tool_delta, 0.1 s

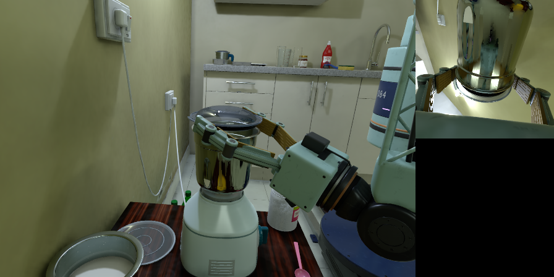R 41 118 532, -73 -30 61, -64 -1 -77, 151. Camera 474, 1 29 96, 100 -4 0

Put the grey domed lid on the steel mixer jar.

R513499497498501500485
